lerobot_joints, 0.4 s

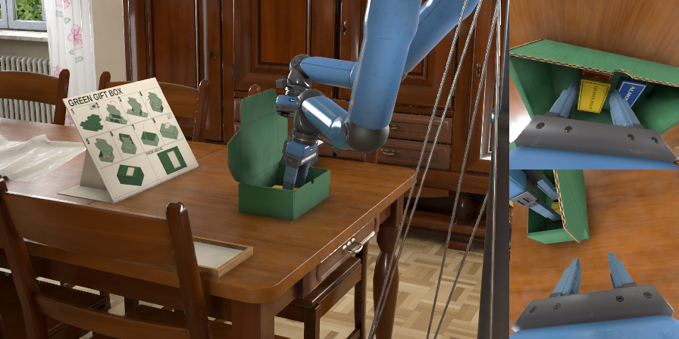R joints 13 37 54 31 -104 70, 608 -224 123, -11 54 -84, 98 19 0, 50. L joints -38 14 83 -9 -88 45, 476 -51 49, 21 3 -98, -14 99 0, 60. Torso joints 706. Base. Camera -587 1659 636, 55 -79 -26, -82 -57 0
{"right_j1.pos": 13.0, "right_j2.pos": 37.0, "right_j3.pos": 53.9, "right_j4.pos": 30.9, "right_j5.pos": -103.8, "right_j6.pos": 70.0, "right_grip.pos": 53, "left_j1.pos": -38.1, "left_j2.pos": 14.0, "left_j3.pos": 82.9, "left_j4.pos": -8.7, "left_j5.pos": -88.3, "left_j6.pos": 45.5, "left_grip.pos": 64, "t1.pos": 705.6, "forward.pos": 0.0, "left.pos": 0.0, "turn_left.pos": 0.0}

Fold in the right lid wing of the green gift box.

{"right_j1.pos": 13.0, "right_j2.pos": 37.0, "right_j3.pos": 54.1, "right_j4.pos": 30.9, "right_j5.pos": -103.9, "right_j6.pos": 70.0, "right_grip.pos": 53, "left_j1.pos": -45.3, "left_j2.pos": 8.5, "left_j3.pos": 99.8, "left_j4.pos": -14.2, "left_j5.pos": -97.2, "left_j6.pos": 49.9, "left_grip.pos": 64, "t1.pos": 705.6, "forward.pos": 0.0, "left.pos": -0.1, "turn_left.pos": 0.0}
